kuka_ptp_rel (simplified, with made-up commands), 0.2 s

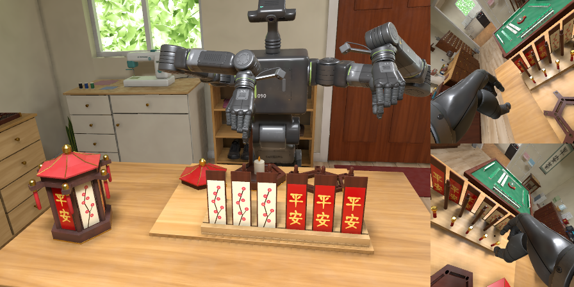R joints 116 23 -99 94 -110 78 -102, 567 -47 232, 6 -1 -100, 100 -5 6, 18, tips 15 23 124, 15 70 126, 7 43 74, -10 40 66, -22 39 59. L joints 90 62 -52 108 70 -92 39, 506 316 290, 6 0 -100, -100 -1 -6, 18, tips 15 -24 124, 15 -70 126, 6 -43 74, -10 -40 66, -21 -39 59. Torso joints 242. Base. Camera 1505 74 589, -91 -21 -37, -20 98 -6

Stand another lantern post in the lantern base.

R: PTP_REL {A1 -2.45, A2 -3.25, A3 0.04, A4 -11.08, A5 0.09, A6 -4.55, A7 -7.86}
R: GRIP(18.5)
L: PTP_REL {A1 0.02, A2 0.02, A3 0.01, A4 0.07, A5 0.02, A6 -0.03, A7 0.04}
L: GRIP(18.2)
